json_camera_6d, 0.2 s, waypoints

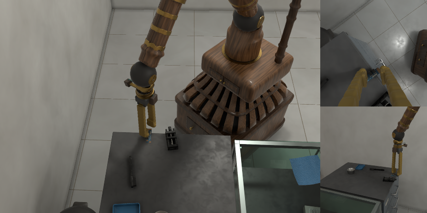R -53 89 1545, 2 64 76, 51 -66 54, 36. Camera 1281, -2 -64 -77
{"arm": {"position": [-0.053, 0.089, 1.545], "rotation": [-0.858, -0.381, 0.345, 0.514, -0.663, 0.544], "gripper": 0.036}}

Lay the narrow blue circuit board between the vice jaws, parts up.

{"arm": {"position": [-0.052, 0.084, 1.550], "rotation": [-0.631, -0.585, 0.509, 0.775, -0.496, 0.390], "gripper": 0.036}}
